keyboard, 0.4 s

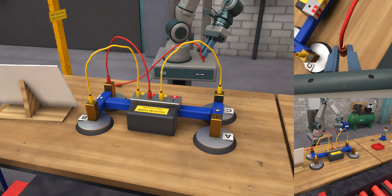R 219 403 1078, -54 77 -34, -35 16 92, 15. Base. Camera 606, -2 49 87, 100 4 0

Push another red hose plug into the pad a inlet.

> d3 f7 s86 i2 q1 j11 x14
